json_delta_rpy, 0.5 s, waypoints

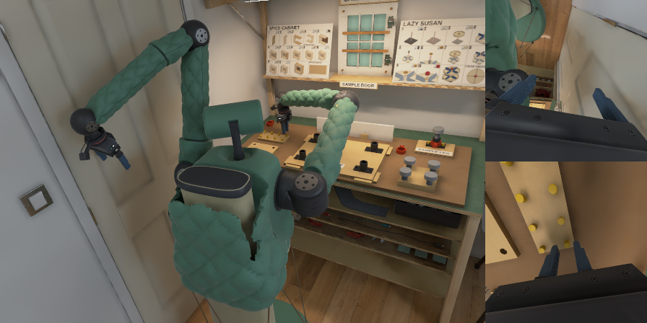R 881 141 76, 0 0 -100, 99 -12 0, 28. L -120 426 426, 32 12 -94, 6 99 15, 110. Base. Camera -825 -530 991, 74 44 -51, 43 -89 -14

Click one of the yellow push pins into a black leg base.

{"right": {"position": {"x": -0.9, "y": -2.7, "z": 0.0}, "rotation": {"roll": 0.0, "pitch": 0.1, "yaw": -0.4}}, "left": {"position": {"x": -0.4, "y": 0.0, "z": 0.7}, "rotation": {"roll": 0.2, "pitch": 0.0, "yaw": 0.0}}}
